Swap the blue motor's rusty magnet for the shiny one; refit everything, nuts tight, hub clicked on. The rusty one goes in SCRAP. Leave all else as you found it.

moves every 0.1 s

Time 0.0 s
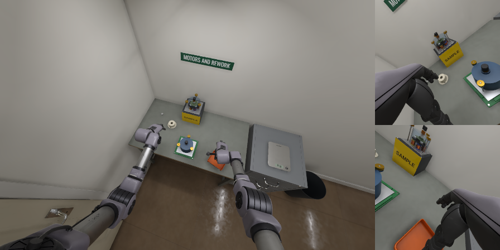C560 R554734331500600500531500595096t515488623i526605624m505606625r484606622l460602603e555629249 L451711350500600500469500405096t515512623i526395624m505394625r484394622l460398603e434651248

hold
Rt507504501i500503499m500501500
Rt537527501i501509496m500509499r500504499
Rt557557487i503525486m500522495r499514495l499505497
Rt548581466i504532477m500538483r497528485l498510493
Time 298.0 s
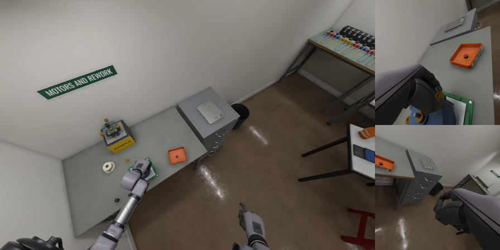C560 R562692234500600500531500595000t532578594i526610621m505541564r489537559l473536554e514635144 L432727300499600500475499403016t517469625i522437625m505438625r488457556l472460551e415649203

L499500501500550499500t499482494
L499500501499553499500
L499500501499554498500
L500500501499556498500
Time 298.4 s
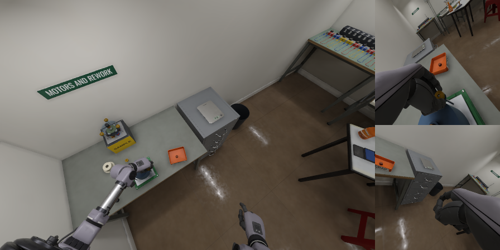C560 R562692234500600500531500595000t532578594i526610621m505541564r489537559l473536554e514635144 L432728300498600501417499444016t516468624i522437625m505438625r488457556l472460551e399646216

L499500501499557499500
L500500501498557499500
L500500501498556499500
L500500501498558500500
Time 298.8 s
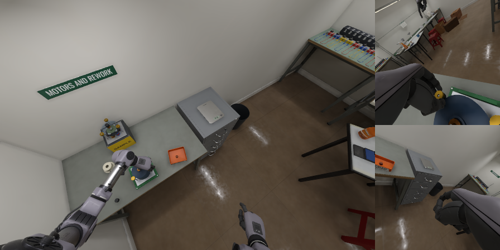C560 R562692235500600500531500595000t532578594i526610621m505541564r489537559l473536554e513635144 L431728300500600501402499521016t516468624i522437625m505437625r488457556l472460551e402647235

L500500501499557500500
L500500501498558500500
L500500501498556501500
L501499501499552501500
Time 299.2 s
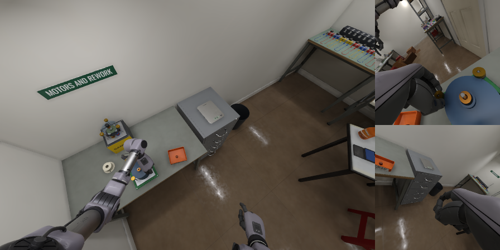C560 R562692235500600500531500595000t532578594i526610621m505541564r489537559l473536554e513635144 L431728301501600501448499585016t515468624i522437625m505436625r488457556l472460551e419649250

L501499500499543501500
L501499500499531501500
L501500500499516501500
L500500500499506501500t500485495
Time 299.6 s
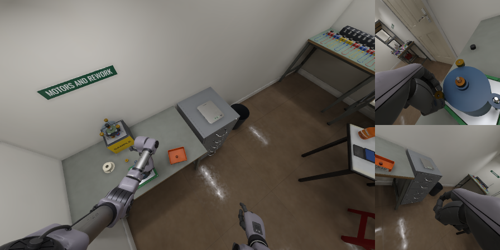C560 R562692235500600500531500595000t532578594i526610621m505541564r489537559l473536554e513635144 L431728301501600501491499600016t515468624i522437625m505437625r488457556l472460551e430650253

Lt500489497i500505499m500507497
hold
L500500500500498500500t500493498i500503499m500505498
L500500500500494500500t500498500i500501500m500501500
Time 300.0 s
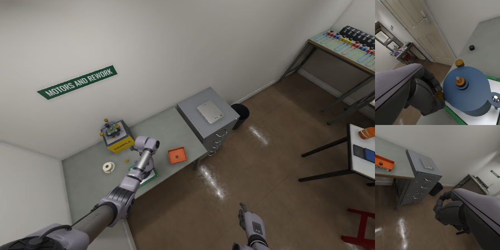C560 R562692235500600500531500595000t532578594i526610621m505541564r489537559l473536554e514635144 L431728301500600500491500600017t515469624i522436625m505437625r488457556l472460551e431650253

L500500500500488500500t500500499i500499500m500499500
L500500500500478500500t500500499
L500500499500468500500i500499500m500499500
L500500499500457500500t501500500i500499500m500499500
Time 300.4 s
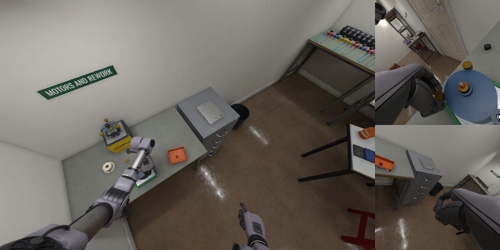C560 R562692235500600500531500595000t532578594i526610621m505541564r489537559l473536554e514635144 L431728301500600500469500595021t514470624i522435625m505435626r488457556l472460551e424650252

L500500499500450500500t501503501i500497500m500496500
L500500499500446499500t500507501i501495500m500495500r500501504l500501503
L500500499501444499500t500505500m500497500r500501505l500501504
L500500499501446499500i500498500r500501505l500501504
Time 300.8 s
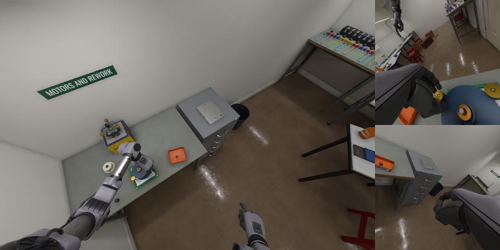C560 R562692235500600500531500595000t532578594i526610621m505541564r489537559l473536554e514635144 L431728301499600500410499543031t515476625i523430625m505430626r488458559l472461553e407648241

L501500499501446499500r500501505l500501504
L501500500501446499500r500501505l500501504
L501500500501445499500r500501504l500501504
L501500500501446499500
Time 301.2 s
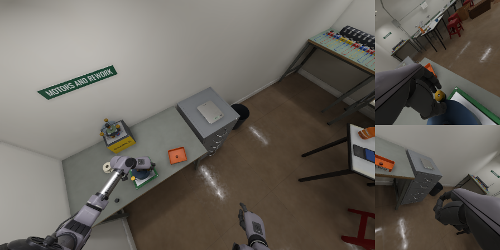C560 R562692235500600500531500595000t532578594i526610621m505541564r489537559l473536554e514635144 L431728300499600499405499468031t515476624i523430625m505430626r489460565l473462559e398646223

L501500500501446499500
L502500500501446500500
L502499500502448501500
L502499501502450501500
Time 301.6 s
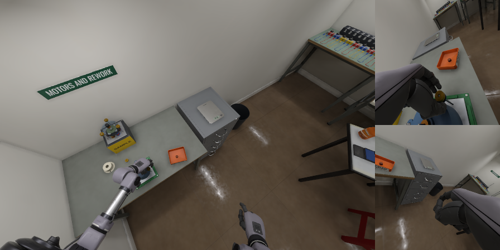C560 R562692235500600500531500595000t532578594i526610621m505541564r489537559l473536554e513635144 L432728301500600499454499411031t515476624i523430625m505430626r489460566l473462560e408648207

L501500500501452501500
L501500501501452501500
L501500501501451501500
L502500501501448501500
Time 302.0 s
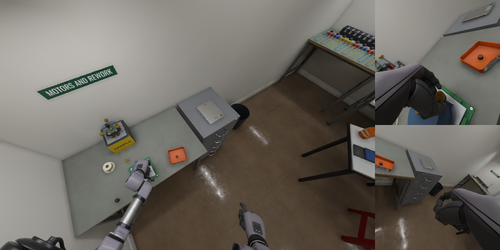C560 R562692234500600500531500595000t532578594i526610621m505541564r489537559l473536554e513635144 L432728300501600499520499402031t515476624i523430625m505430626r489460566l473462560e424650202

L500500502500447501500
L500499502500447501500
L500499502500445502500
L500499501500445502500
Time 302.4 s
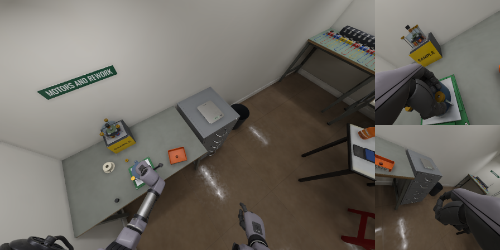C560 R562692234500600500531500595000t532578594i526610621m505541564r489537559l473536554e513635144 L432728301501600500582499443031t515476624i523430625m505430626r489460566l473462560e438653210

L500499501500445501500
L500499501499445501500
L500500501499446501500
L499499501499446501500
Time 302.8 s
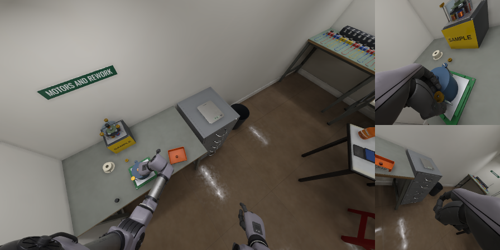C560 R562692235500600500531500595000t532578594i526610621m505541564r489537559l473536554e513635144 L432728301501600501599499517031t515476624i523430625m505430626r489460566l473462560e445654229

L499499500499445500500
L499499500498452500500
L500499500498462500500
L500499499499476500500
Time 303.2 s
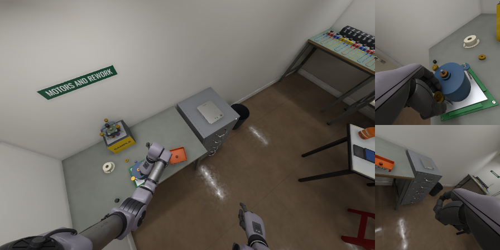C560 R562692235500600500531500595000t532578594i526610621m505541564r489537559l473536554e514635144 L431728301500600501567499574031t515476624i523430625m505430626r489460566l473462560e443652244

L500499499499489500500
hold
hold
Lm500501499
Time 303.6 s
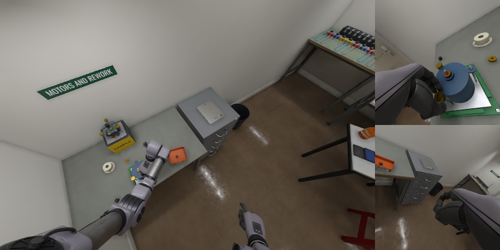C560 R562692235500600500531500595000t532578594i526610621m505541564r489537559l473536554e514635144 L431727301500600500559500580031t515476624i523430625m505430626r489460566l473462560e442652246

Lt500496500i500503500m500505499
L500500500500501500500t500495500i500504500m500505500
L500500500500502500500i500504500m500504500
L500500500500503500500t500496500i500505500m500505500
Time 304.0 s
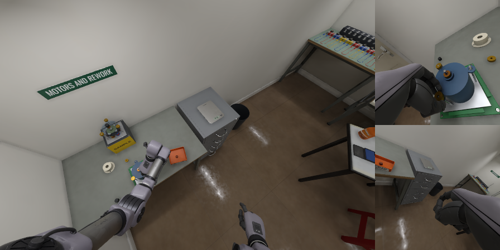C560 R562692235500600500531500595000t532578594i526610621m505541564r489537559l473536554e514635144 L431727301500600500561500579022t515472624i522434625m505435625r489460566l473462560e442652246

L501500500500506500500t500496500i500505500m500505500
L501500500500511500500t500501500i500505500m500499500
L501500500500523500500i500505500m500499499
L500501501500534500500t500495499i500501500m500504499
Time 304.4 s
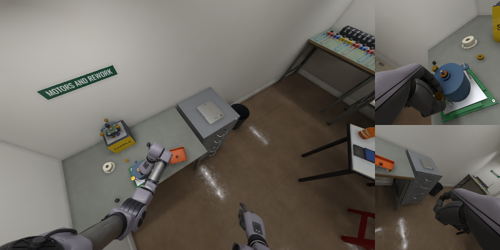C560 R562692235500600500531500595000t532578594i526610621m505541564r489537559l473536554e514635144 L431727301500600500578500563020t515472624i522438626m505435625r489460566l473462560e443652243

L501501500500546500500t501488497i500504498m500508498r500500498l500500498
L501501500501554500500t501482495i499508497m500510497r500500497
L501501499501558500500t501483495m500510496r500500497l500500497
L501500499501559500500r500500497
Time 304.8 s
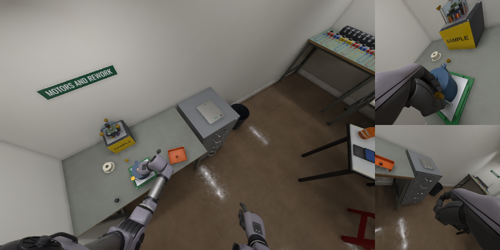C560 R562692235500600500531500595000t532578594i526610621m505541564r489537559l473536554e513635144 L432728301500600500600500493016t516469624i522439625m505437625r489460563l473462557e444654226

L501500498500558500500r500500497l500500498
L500500498500560500500t500483495r500500497l500500498
L499501498501559500500r500499497l500500498
L499500498501557500500
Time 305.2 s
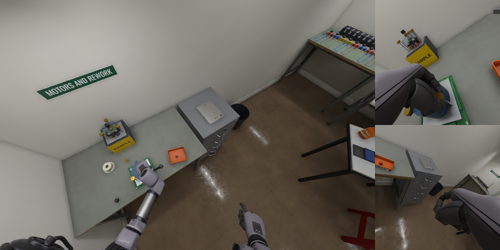C560 R562692235500600500531500595000t532578594i526610621m505541564r489537559l473536554e514635144 L432728301500600499562499421016t516469624i522439625m505438625r488459559l473462554e435652208

L498500498501556500500r500499497l500499498
L498500499501552499500
L498500499501550499500
L497500499500550500500t499483494r500499499l500499498
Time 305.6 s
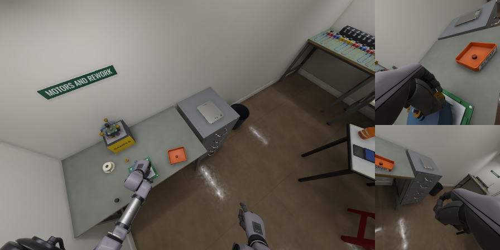C560 R562692235500600500531500595000t532578594i526610621m505541564r489537559l473536554e514635144 L432728300500600500493500400016t517469624i522439625m505438625r488458556l473461553e421650202

L497500500500549500500
L497500500500552500500
L497500501500554499500
L497500501499556499500
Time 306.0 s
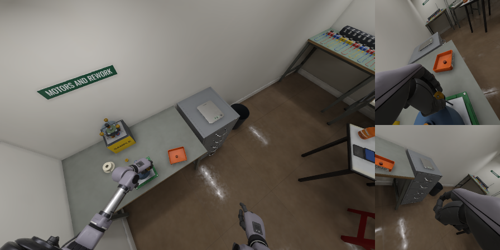C560 R562692234500600500531500595000t532578594i526610621m505541564r489537559l473536554e514635144 L432728300499600500428499430016t517469624i522439625m505437625r488458556l472460551e404647210

L497500502499557499500
L497500502500559499500t498484495r500499500l500499500
L498499502500560499500
L498500503499559499500
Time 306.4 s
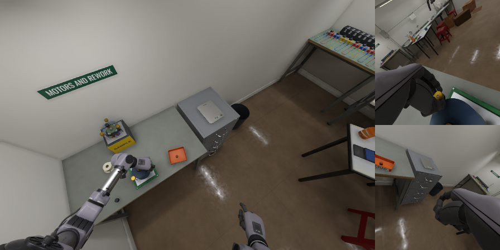C560 R562692234500600500531500595000t532578594i526610621m505541564r489537559l473536554e514635144 L432728300499600501400499506016t516469624i522439625m505437625r488457556l472460551e399646229

L499500503499558500500
L499499503499558500500
L500500504499560500500
L500500504499558500500
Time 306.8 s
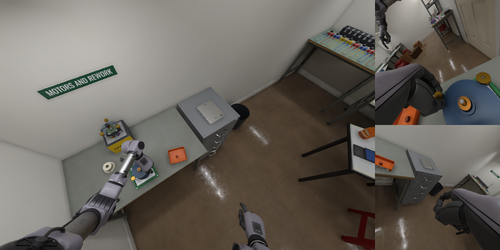C560 R562692234500600500531500595000t532578594i526610621m505541564r489537559l473536554e513635144 L431728300500600501437500578016t515468624i522439625m505436625r488457556l472460551e414649247

L501499503499555501500m500511495
L502499502499546501500
L502499502499534501500
L502499501500518500500
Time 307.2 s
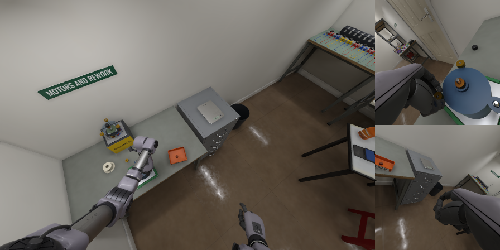C560 R562692235500600500531500595000t532578594i526610621m505541564r489537559l473536554e513635144 L431728301500600500486500599016t515469624i522439625m505437625r488457556l472460551e429650253

hold
hold
hold
L502500501500495500500t500489497i500504499m500508497
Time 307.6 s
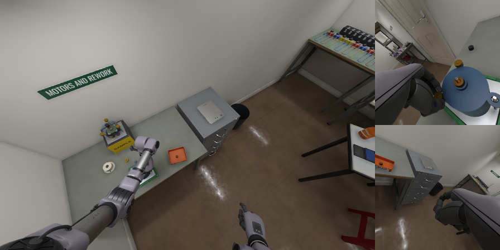C560 R562692235500600500531500595000t532578594i526610621m505541564r489537559l473536554e514635144 L431728301500600500492500600016t515469624i522439625m505437625r488457556l472460551e430650253

L502500501500489500500t500497499i500501499m500502499
L502500500500479500500t500501500i500499500m500499500
L502500500500470500500
L501500500500458500500t500501500
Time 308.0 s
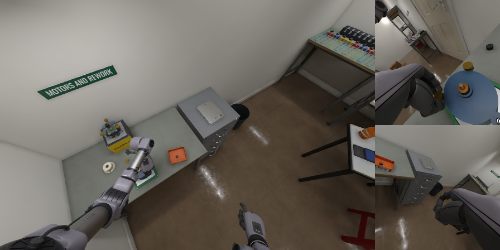C560 R562692235500600500531500595000t532578594i526610621m505541564r489537559l473536554e514635144 L431728301499600500466500594020t515471624i522437625m505435625r488457556l472460551e425650252

L501500500500450499500i500500499m500499500
L500499500500446499500t500503500i500498500m500497500
L500499500500445499500t500505500i501494500m500495500r500502503l500501503
L501500500500445499500t500505500i501493500r500501505l501502505
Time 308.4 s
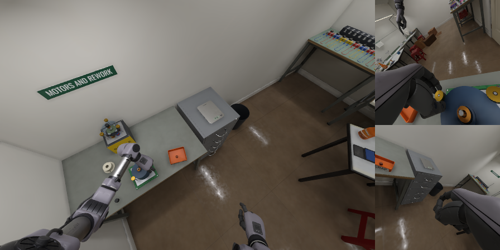C560 R562692235500600500531500595000t532578594i526610621m505541564r489537559l473536554e514635144 L432728301499600500407499537028t515475624i522432625m505431625r488458557l472460553e408648242

L500500499501444499500t500503500i500496500m500498500r500501505l501502506
L500500499501445499500r500501505
L501500499501445499500i500501500r500501505l500501503
L501500500501445500500r500501504
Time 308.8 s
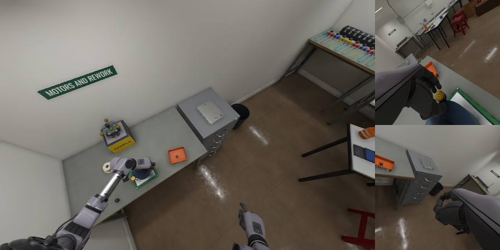C560 R562692235500600500531500595000t532578594i526610621m505541564r489537559l473536554e514635144 L432728301500600499408499462031t515476624i523430625m505430625r489459564l473462558e398646224

L501500499501445500500
L501500499501446500500l500500501
L501500500501446500500
L501500501501449501500
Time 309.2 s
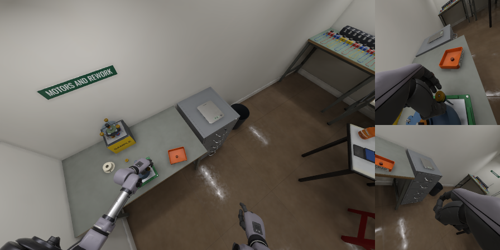C560 R562692235500600500531500595000t532578594i526610621m505541564r489537559l473536554e513635144 L432728300501600499461499408031t515476624i523430625m505430625r489460566l473463560e407648207

L501500501501451501500
L501500501501452501500
L501500501501451501500
L501501501501449502500
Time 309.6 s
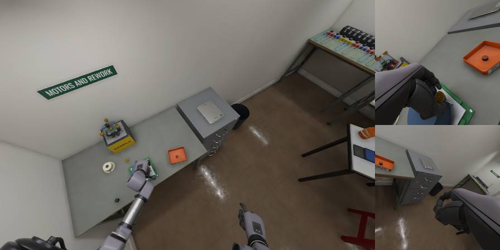C560 R562692235500600500531500595000t532578594i526610621m505541564r489537559l473536554e513635144 L432728301501600499528499404031t515476624i523430625m505430625r489460566l473463560e424650202

L500501501500447502500
L500500501500445501500
L499499501500446501500
L499499501500445502500
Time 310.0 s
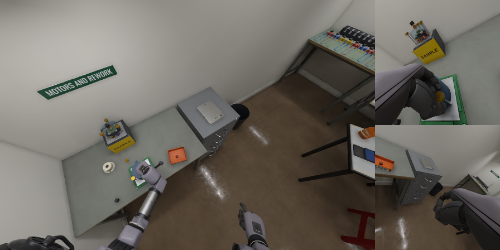C560 R562692234500600500531500595000t532578594i526610621m505541564r489537559l473536554e513635144 L432728301502600500587499450031t515476624i523430625m505430625r489460566l473463560e438653210

L499499501499444502500
L500500501499444501500
L499500500499445501500
L499499500499446501500
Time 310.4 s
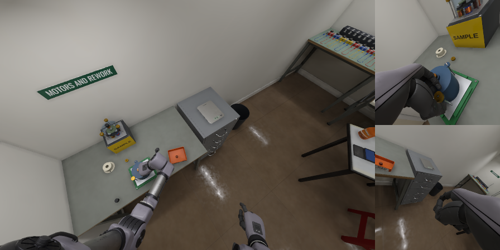C560 R562692234500600500531500595000t532578594i526610621m505541564r489537559l473536554e513635144 L432728301501600501597499526031t515476624i523430625m505430625r489460566l473463560e444654228

L499499500499444500500
L499499500498449500500
L499499500498459500500
L499498500498472500500
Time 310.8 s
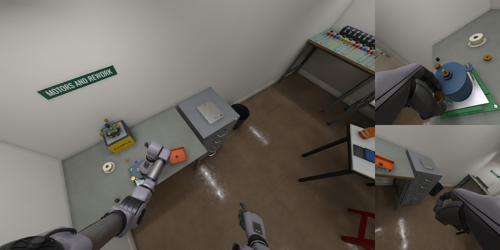C560 R562692235500600500531500595000t532578594i526610621m505541564r489537559l473536554e514635144 L431728301500600501564499577031t515476624i523430625m505430625r489460566l473463560e442652245

L500499499499487500500
L500500499499496500500
hold
hold
Lt500497500i500503500m500503500
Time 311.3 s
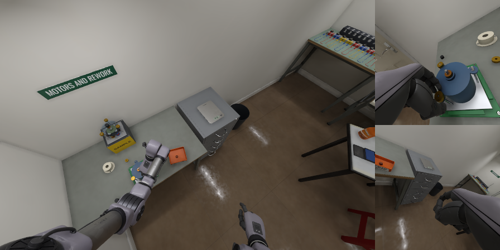C560 R562692235500600500531500595000t532578594i526610621m505541564r489537559l473536554e514635144 L431728301500600500555500584031t515476624i523430625m505430625r489460566l473463560e441651247

L499500500500501500500t500496500i500505500m500505500
L500500500500502500500t500496500m500505500
L500500500500503500500t500496500i500505500m500505500
L500500500500506500500t500496500i500505500m500505500
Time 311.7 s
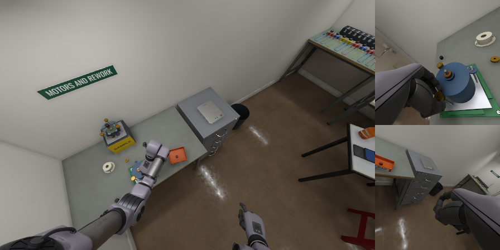C560 R562692235500600500531500595000t532578594i526610621m505541564r489537559l473536554e514635144 L431728301500600500557500582021t515472624i522435625m505435626r489460566l473463560e442651247

L500500500500511500500t500496500i500505500m500501500
L501500500500521500500t500501500i500503500
L501500500500532500500t501494498i500503499m500504498l500500499
L501500500500543500500t501488497i500505498m500508497r500500497l500500497
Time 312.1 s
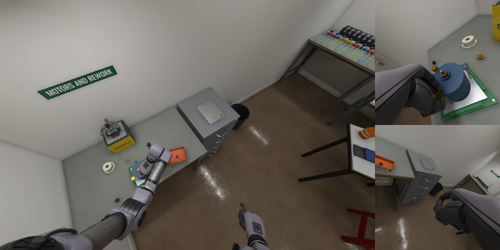C560 R562692235500600500531500595000t532578594i526610621m505541564r489537559l473536554e514635144 L431728301500600500574500568020t515471624i522438626m505436626r489460566l473463560e444652241

L501500500501550500500t501483495i499508497m500510496
L501500500501554500500r500500497l500500497
L501500500501556500500t500484495i499509497r500500497l500500498
L501500500501555500500l500500498
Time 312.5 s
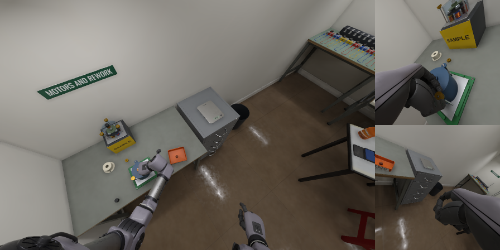C560 R562692235500600500531500595000t532578594i526610621m505541564r489537559l473536554e513635144 L432728301501600500600499504017t516470624i522438625m505437625r489459562l473462556e444654224

L500500499501556500500r500500497l500500498
L500500499501555500500
L500500499501555500500r500499497l500499498
L499500498501555500500
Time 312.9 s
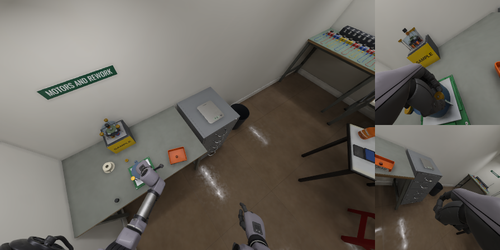C560 R562692235500600500531500595000t532578594i526610621m505541564r489537559l473536554e514635144 L432728301500600499565499424016t515470624i522439625m505438625r488459558l473462553e434652207

L499500499501554499500
L498500499500553499500r500499498l500499499
L498499499500551499500
L498499499501548500500
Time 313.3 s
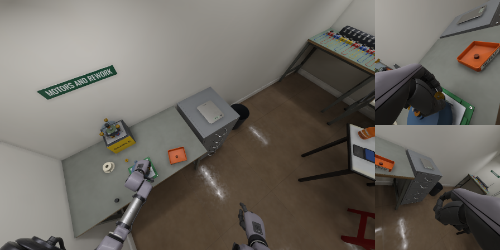C560 R562692235500600500531500595000t532578594i526610621m505541564r489537559l473536554e514635144 L432728301500600499497499400016t516470624i522439625m505438625r488458556l472461552e420650202

L498500500501548499500t499484495m500508497r500499500l500499499
L498500500500549499500
L497499500499552499500
L498499500499555500500
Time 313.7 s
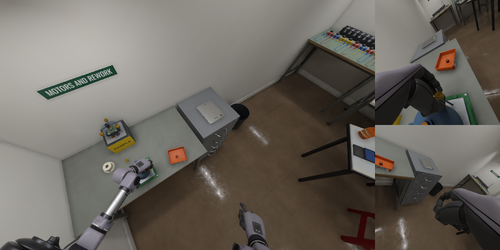C560 R562692234500600500531500595000t532578594i526610621m505541564r489537559l473536554e514635144 L432728300499600500433500426016t515470624i522439625m505437625r488457556l472460551e403647211

L498499501499555499500
L497499501499557499500
L498499502499556499500
L498499502499556499500
